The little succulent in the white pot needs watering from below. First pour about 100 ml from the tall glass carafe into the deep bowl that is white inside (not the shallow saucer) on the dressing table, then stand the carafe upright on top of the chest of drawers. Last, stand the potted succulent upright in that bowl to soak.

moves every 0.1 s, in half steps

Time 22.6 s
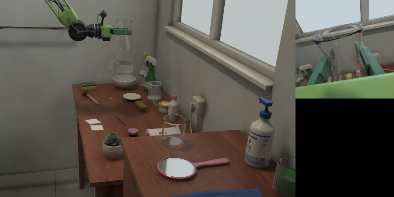C521 R483578663597501525525493403057e348490628

R500506528490500497500
R500514556483500496500
R499520577476502494500
R499526594471502492500
R499532601469502490500
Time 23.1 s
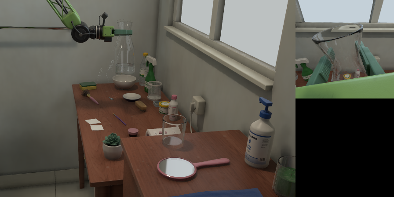C521 R483584681597501524523471407057e350494639

R499542601469500492500
R499548599469500492500
R499554594469500492500
R500560592469502492500
R499562588469502492500
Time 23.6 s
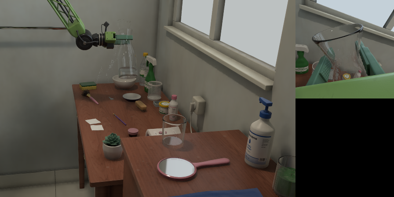C521 R483599706597500522519444419057e356507657

R499566588470500494500
R500566585470500494500
R500566585467502493500
R498566586467502493500
R498566586467500493500
